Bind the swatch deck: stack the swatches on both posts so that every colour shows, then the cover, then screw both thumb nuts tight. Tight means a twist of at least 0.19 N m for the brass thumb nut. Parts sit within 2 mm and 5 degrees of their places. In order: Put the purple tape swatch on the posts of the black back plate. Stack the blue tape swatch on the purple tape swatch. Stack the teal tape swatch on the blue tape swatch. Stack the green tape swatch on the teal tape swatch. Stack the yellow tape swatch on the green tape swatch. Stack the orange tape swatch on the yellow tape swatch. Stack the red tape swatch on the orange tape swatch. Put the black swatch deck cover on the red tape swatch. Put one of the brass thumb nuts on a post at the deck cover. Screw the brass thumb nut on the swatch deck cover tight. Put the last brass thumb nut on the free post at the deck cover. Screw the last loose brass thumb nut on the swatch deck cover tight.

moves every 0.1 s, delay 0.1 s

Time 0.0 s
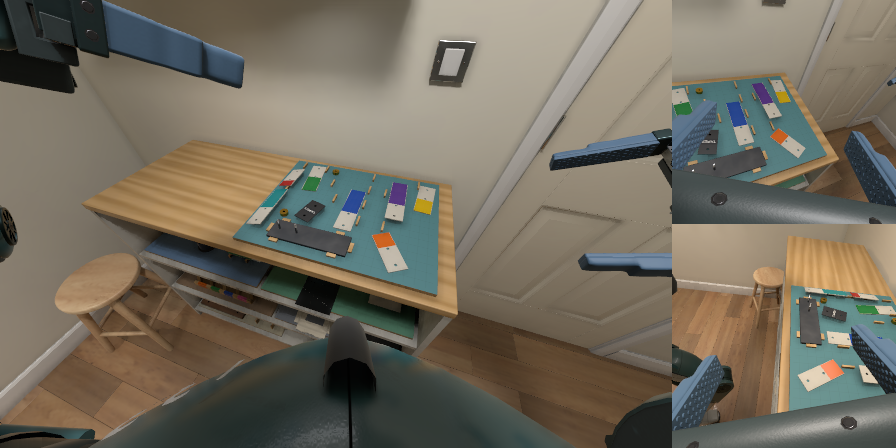C545 R560538294413540529517469594110e619585248 L472512310569541560566498425110e389547292 E502545

hold
B501502501
B504506504
B508512508
B513518513
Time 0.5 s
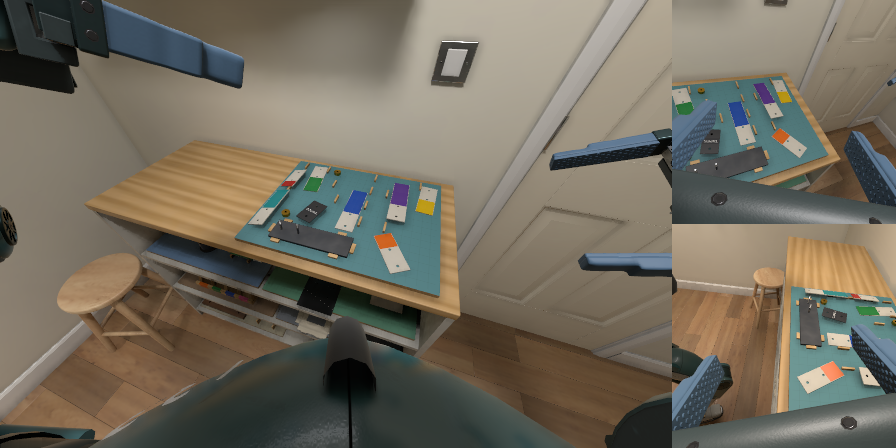C545 R560538294413540529517469594110e619585248 L472512310569541560567498425110e389548292 E502545

B517523517
B520528520
B522532522
B524535525
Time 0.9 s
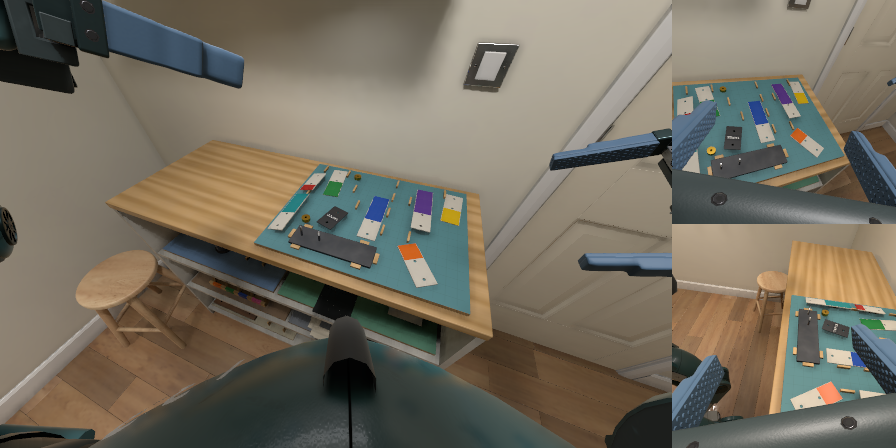C545 R560538294413540529517469594110e620585246 L472512310569541560567498425110e391547291 E502545

B525537526
B526538527
B526538527
B526537526
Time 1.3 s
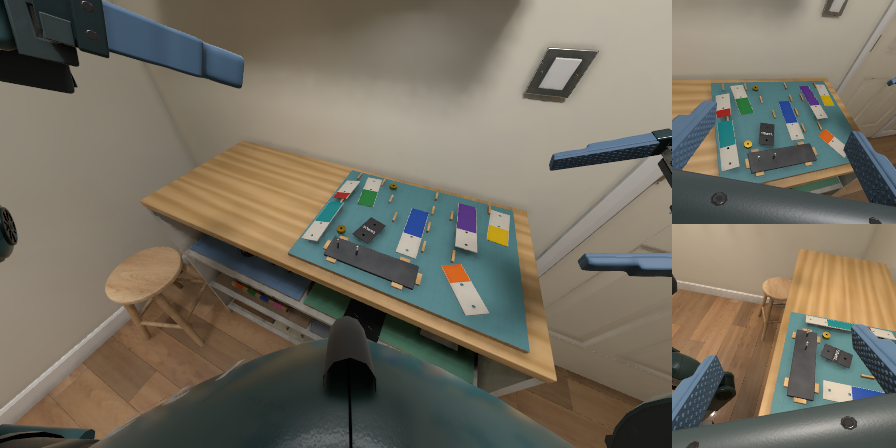C545 R560538294413540529517469594110e621585246 L472512310569541560567498425110e391547291 E502545

B524535525
B522532523
B519528520
B516524517
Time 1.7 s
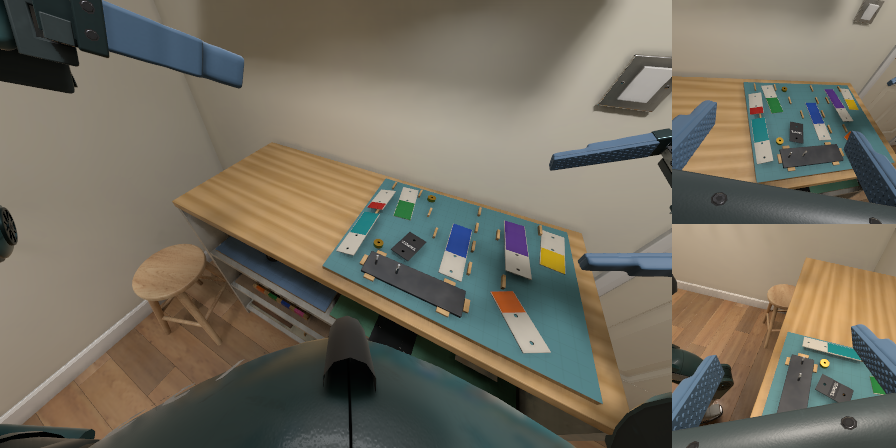C545 R560538294413540529517469594110e620585246 L472512310569541560566498425110e391547291 E502545

B513519513
B509513509
B505506504
hold
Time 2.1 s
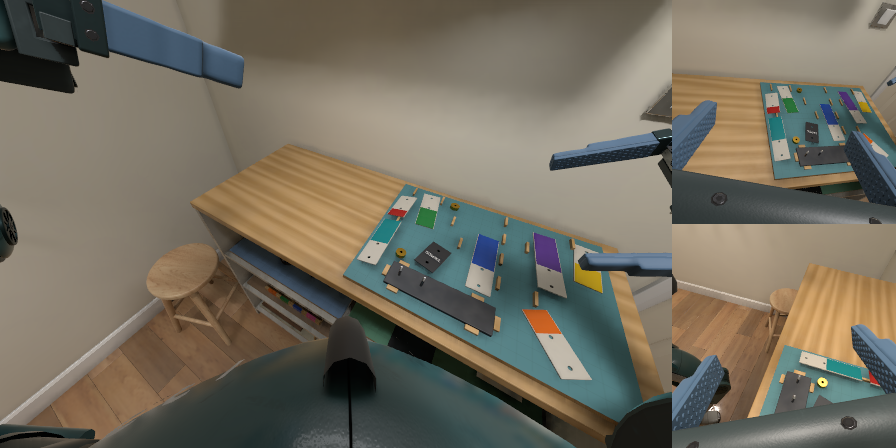C545 R560538294413541529517469594110e619585248 L472512310569541560566497425110e390547291 E502545

hold
hold
hold
hold
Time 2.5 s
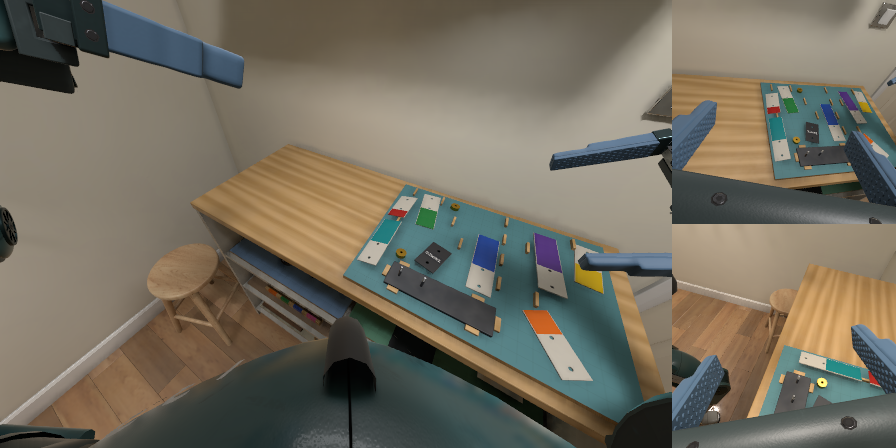C545 R560538294413540529517469594110e619585248 L472512310569541560566498425110e389548292 E502545

hold
E497499
E479497
E449492
E417487
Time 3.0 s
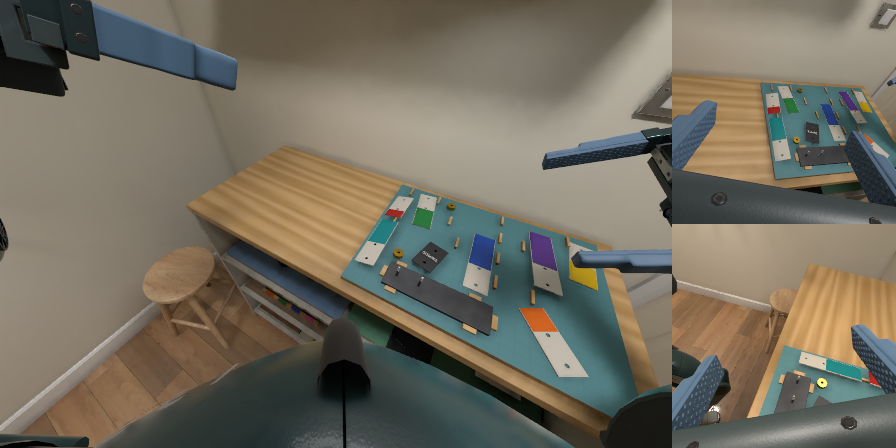C545 R557538296412540526513469594110e618585253 L469512309566541562569498428110e387548287 E500545

E396483
E394483
E414486
E446491
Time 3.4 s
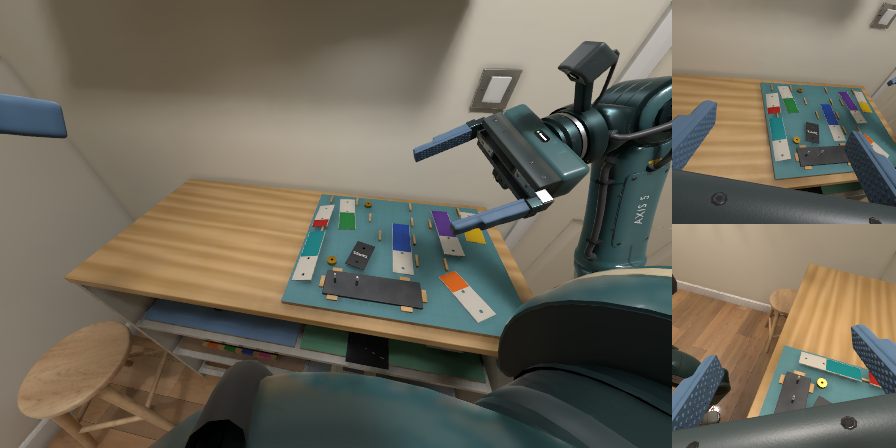C541 R527540312409540489475469592110e599586296 L440513290536541584592498461110e373549237 E477541

hold
hold
hold
hold
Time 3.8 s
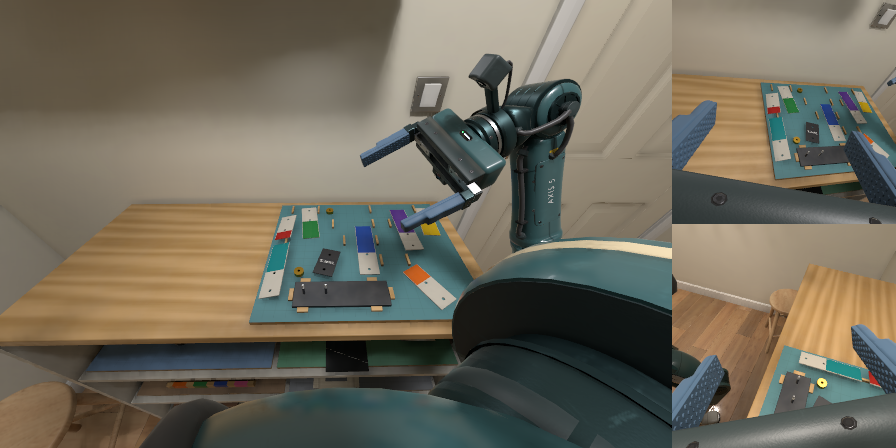C540 R515540315412540477463469588110e589587309 L432514281525541588596498474110e373549220 E469540

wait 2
R503505504501497498460
R507512510501494494460
R514522518503489489460e513486501
R519530524505485486500e527471499
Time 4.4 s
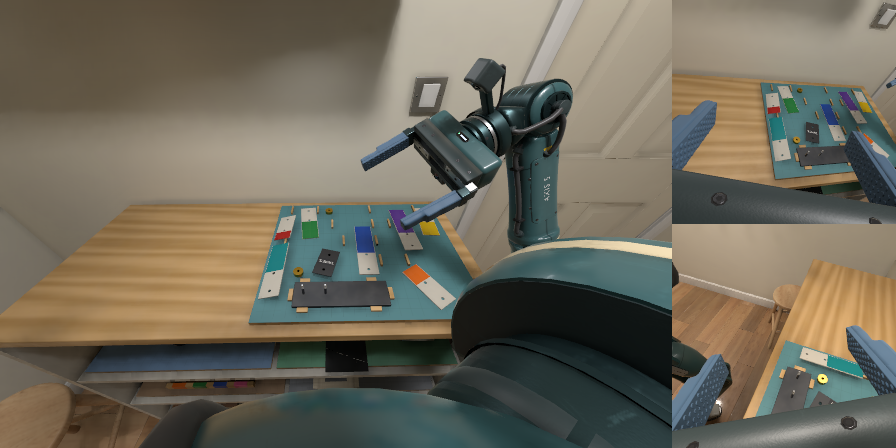C540 R516543317414544473458470586097e589586309 L432514281525541588597498474110e373549220 E469540

R523536528506482484500e535457498
R524538530507481483500e535444500
R524539531509481483500e527438503
R525539531510481484500e512451508
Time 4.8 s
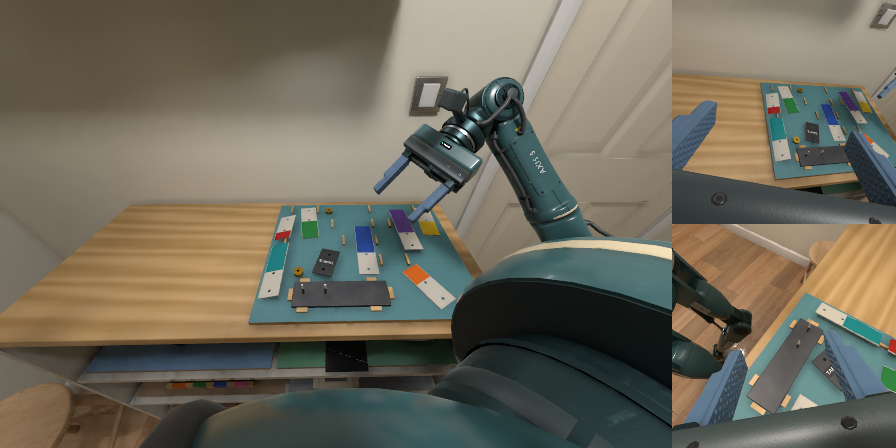C540 R525556328434563459433475570066e602570309 L432514281525541588597498474110e373549220 E469540

R525538531512481485500e496475514
R524538532513481485500e488491517
R523538531513481486500e488495515
R524539531514480487500e491495511
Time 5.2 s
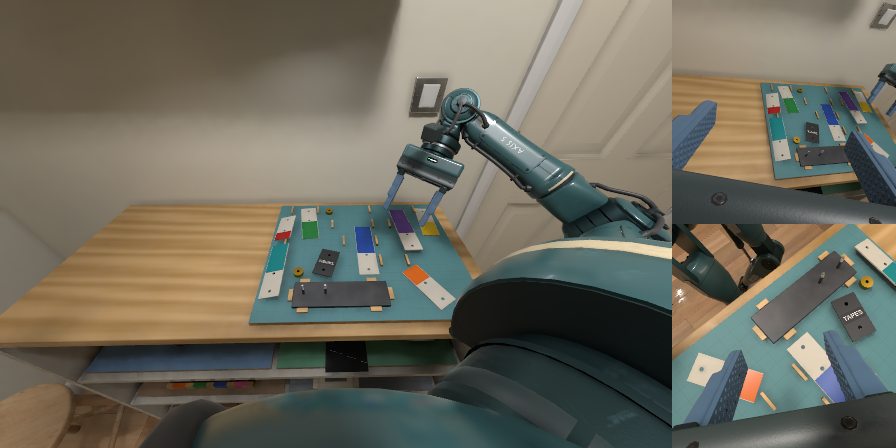C540 R535572341461581456413483546066e603557314 L432514281525541588597498474110e373550219 E469540

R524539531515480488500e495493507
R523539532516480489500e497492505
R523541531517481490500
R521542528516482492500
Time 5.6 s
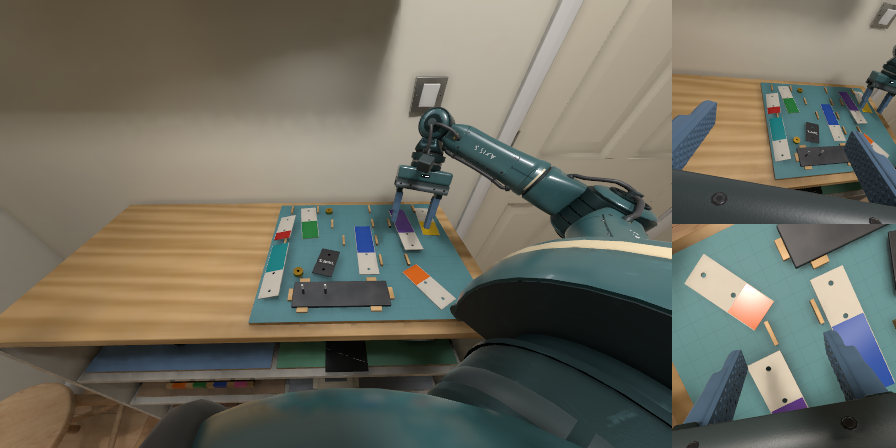C540 R545588354486593467402492518066e600554317 L432514281525541588597498474110e373549219 E469540

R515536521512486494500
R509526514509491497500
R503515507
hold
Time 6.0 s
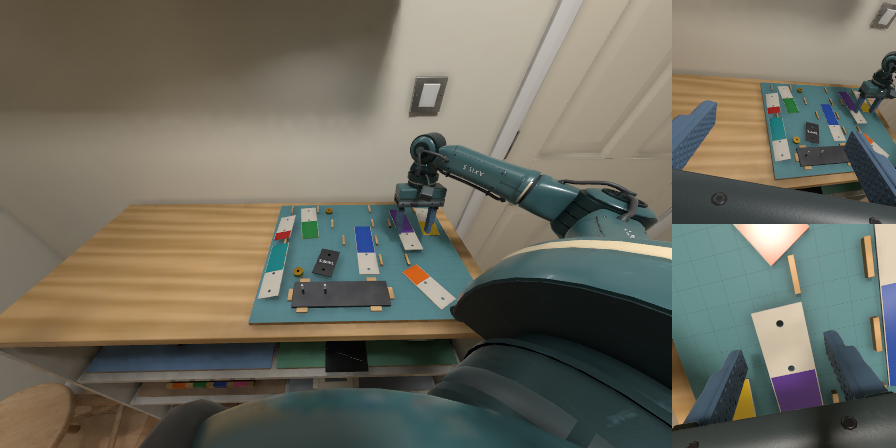C540 R552603363500598482400500497066e600555317 L432514281525541588597498474110e373549219 E469540

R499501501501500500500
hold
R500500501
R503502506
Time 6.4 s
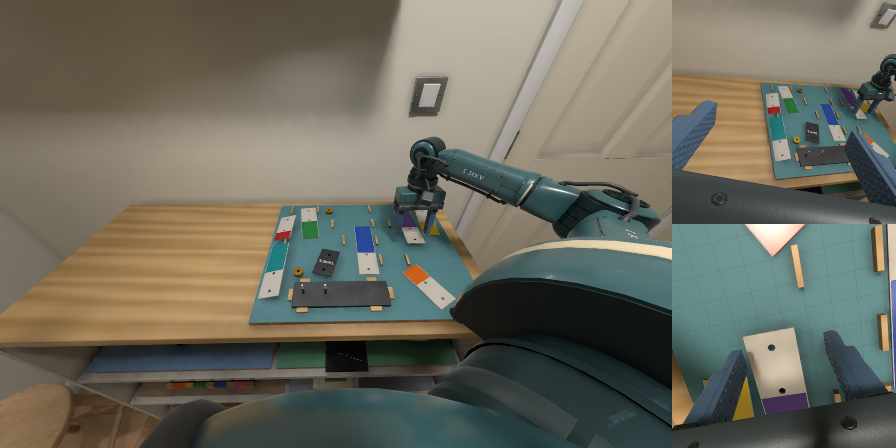C540 R552604364500599484400500497066e601555316 L432514281525541588597498474110e373549219 E469540

R506504513500501500500
R508506516501502499500
R508507515
R505510510501501500500
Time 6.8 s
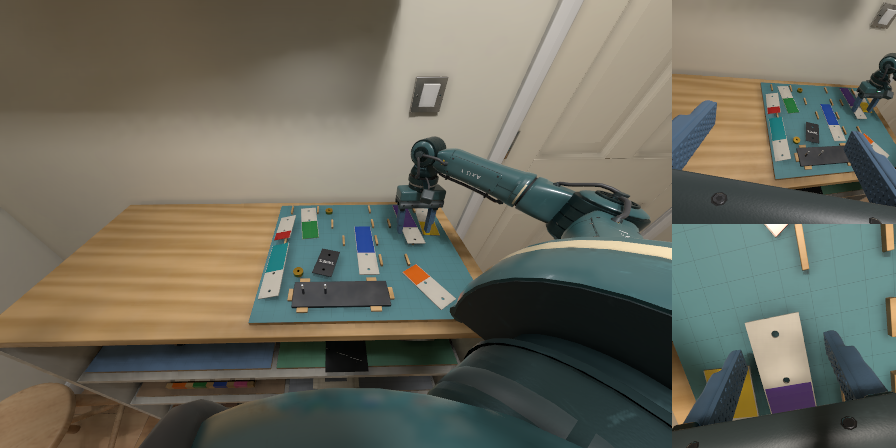C540 R554605369500599484400500498066e599557317 L432514281525541588597498474110e373549219 E469540

R502513504
R500513500
R500510499
hold
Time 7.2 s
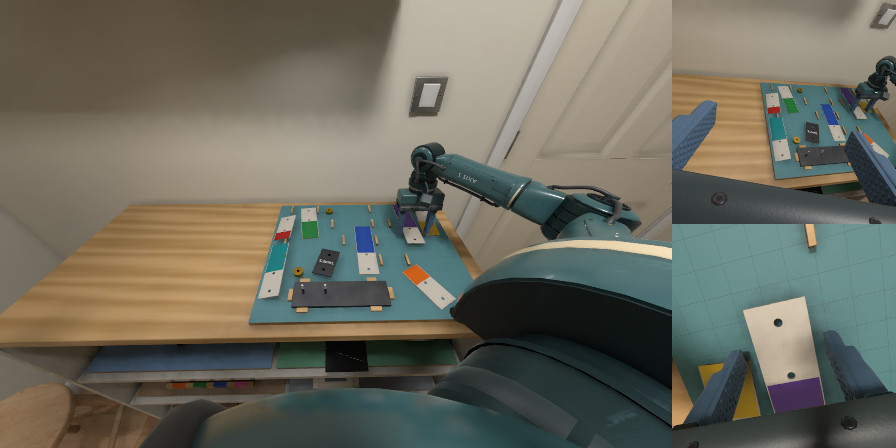C540 R555610371500599485400500499066e598558318 L432514281525541588597498474110e373549219 E469540

hold
hold
R500500500500500500469
hold
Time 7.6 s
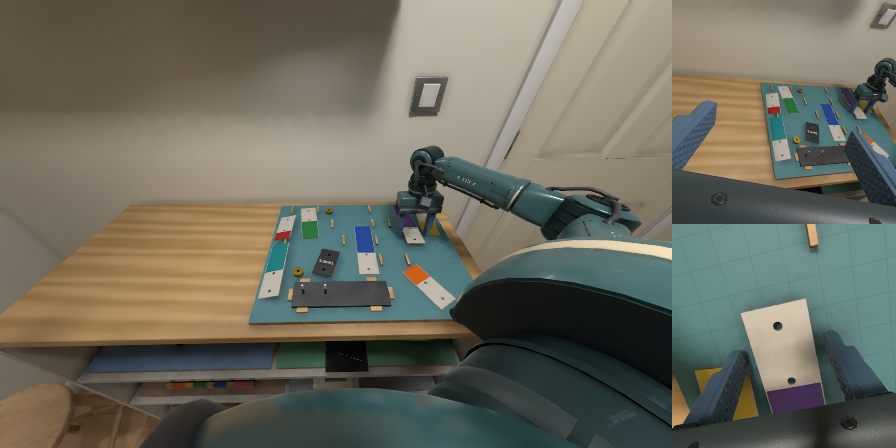C540 R555611371500599485400500499066e598558318 L432514281525541588597498474110e373549219 E469540

hold
hold
hold
hold
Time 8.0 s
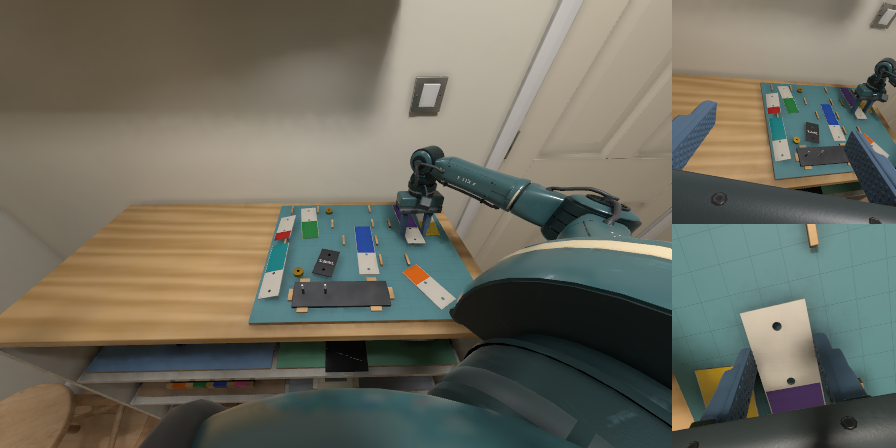C540 R555611371500599485400500499048e598558318 L432514281525541588597498474110e373549219 E469540

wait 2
R499490501
R498479500
R494471497500504500500
R487471493500510500500
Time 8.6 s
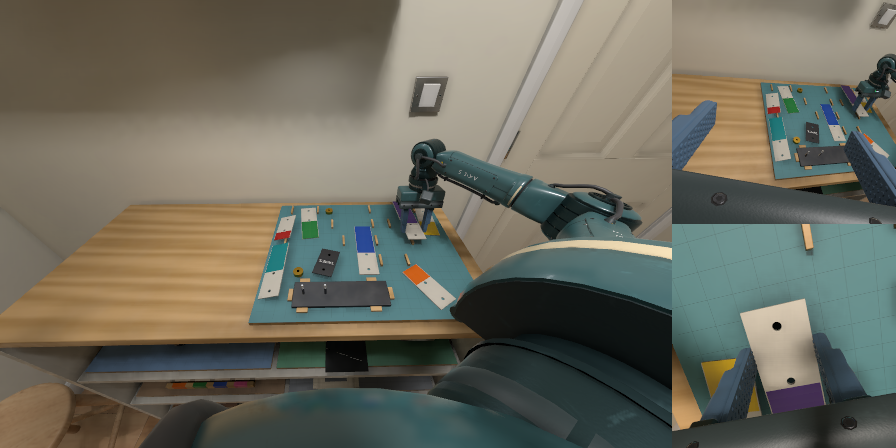C540 R555606371500599485400500499048e598557318 L432514281525541588597498474110e373549219 E469540

R475480487501519500500
R464491482502527500500
R458498477501531500500
R456500476501533501500
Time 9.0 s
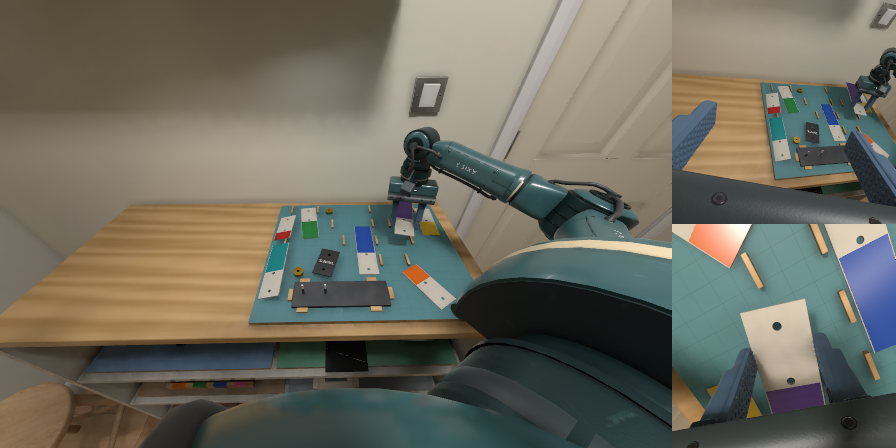C540 R544599365497599487404501529048e598557319 L432514281525541588597498474110e373549219 E469540

R455500476501533501500
R455500476501534500500
R455500477501534500500
R456500477502534500500
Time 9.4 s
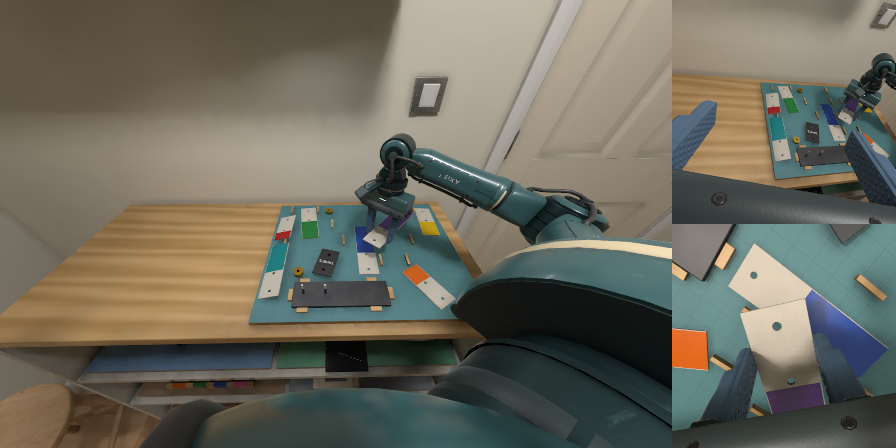C540 R525599355492599491428501569048e593561321 L432514281525541588597498474110e373549219 E469540

R455500476501534500500
R456500476501534500500e472511513
R457500477501533500500e470506514
R460500479501530500500e470502514
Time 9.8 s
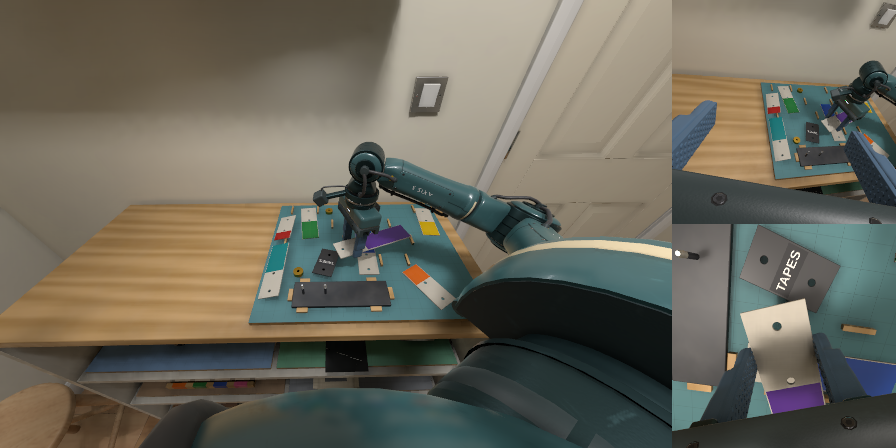C540 R507599345490600497468500595048e583567326 L432514281525541588597498474110e373549219 E469540

R469500483500523500500e476498512
R480500490500515500500
R491500495500508500500
hold
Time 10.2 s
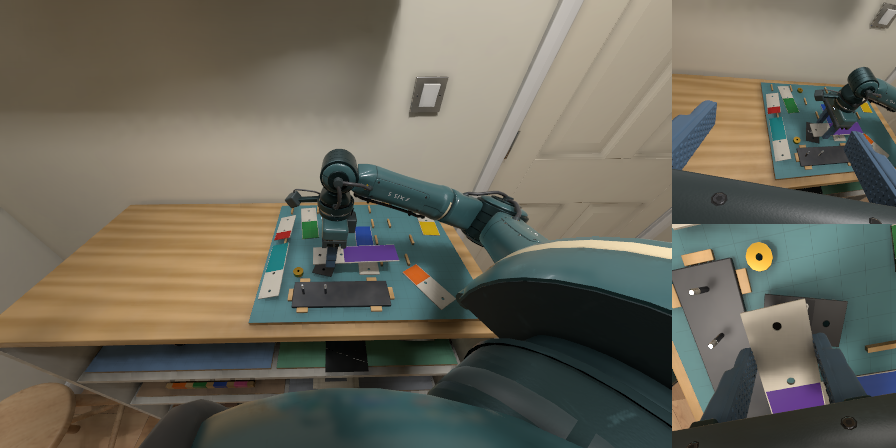C540 R496599339491600500497499600048e572567331 L432514281525541588597498474110e373549219 E469540

hold
hold
hold
R492501484499500501500e494500502
R483503468e487498505
